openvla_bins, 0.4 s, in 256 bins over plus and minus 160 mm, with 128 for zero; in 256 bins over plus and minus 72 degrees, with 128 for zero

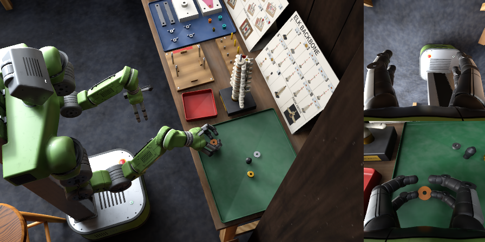R 149 80 1482, 81 6 59, 27 84 -46, 17, tips 18 -18 129, 18 15 129, -18 20 131, -18 -20 130. L -211 -72 1735, 7 47 88, 28 84 -47, 126, tips 18 74 147, 18 -74 147, -18 -74 147, -18 74 147. Base. Camera 2196, -7 -47 -88

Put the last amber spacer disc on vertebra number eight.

127 113 102 128 128 128 31 128 128 128 128 128 128 128 128 128 128 128 128 128 128 128 128 128 128 255 128 128 128 128 128 128 128 128 128 128 128 128 128 128 128
